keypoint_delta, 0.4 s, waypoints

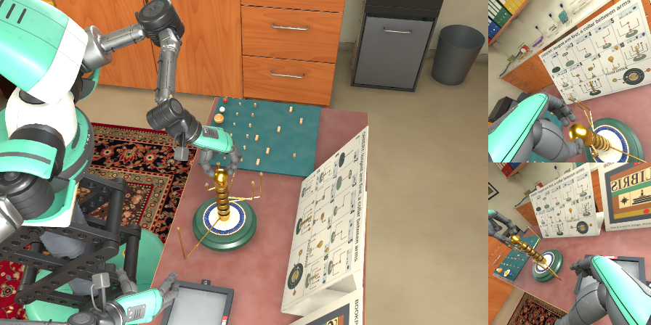R -233 946 518, -14 48 87, 96 27 1, 96, tips 15 -12 123, 21 106 124, 4 106 125, -13 107 122, -28 104 102. L -75 883 770, 2 100 0, -98 2 -21, 30, tips 19 -24 124, 24 -69 125, 6 -69 125, -10 -40 61, -21 -40 55. Base. Camera 1869, -2 74 67, 100 2 0

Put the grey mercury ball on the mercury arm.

R499499500501502500502501500t500500500i500500500r500500500 L527482564511500506490500493t497496499i500503500m500503500r500500505l500501504 B500500500
